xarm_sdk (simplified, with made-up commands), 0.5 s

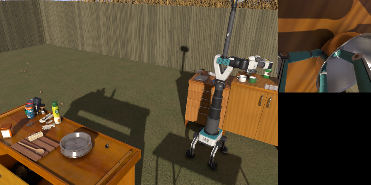R 768 -135 1034, 50 6 -87, 86 10 50, 0, tips 0 -12 198, 4 0 198, -3 -2 199. Base. Camera -2461 -749 2081, 70 57 -42, 63 -77 1
arm.set_servo_cartesian([768.4, -135.1, 1033.6, 150.1, 0.1, 96.8])
arm.set_gripper_position(0)
arm.move_thumb(0.0, -12.3, 198.0)
arm.move_index(3.6, 0.4, 198.3)
arm.move_middle(-3.0, -1.6, 198.7)
base.move(0.0, 0.0, 0.0)

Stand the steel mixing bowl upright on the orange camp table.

arm.set_servo_cartesian([766.5, -134.7, 1097.2, 149.9, 0.1, 96.8])
arm.set_gripper_position(226)
arm.move_thumb(0.0, 14.3, 186.6)
arm.move_index(-30.4, -17.6, 178.3)
arm.move_middle(33.9, -19.0, 176.1)
base.move(0.0, 0.1, 0.0)
